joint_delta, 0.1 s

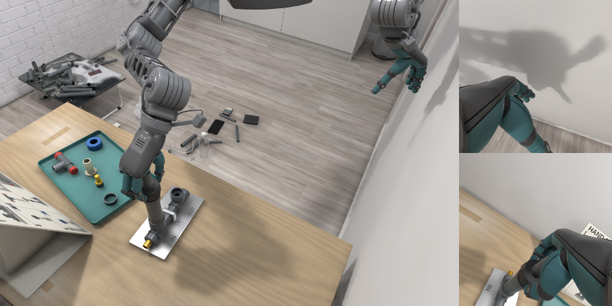R joints 33 46 -18 84 18 -87 57, 609 -523 200, -1 0 -100, 61 -79 0, 39, tips 13 18 124, 24 72 125, 6 72 125, -10 43 56. L joints 114 16 -119 85 97 -100 145, 557 128 317, -3 -6 -100, -8 -100 6, 96, tips 15 12 123, 21 -106 124, 4 -106 125, -13 -107 122. Torso joints 385. Base. Camera 1078 -514 766, -66 25 -71, 31 95 5

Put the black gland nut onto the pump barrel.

R558435482433395385659485t503523495i498489497m501490497r500500500 L500501500500500500500500 B500500500
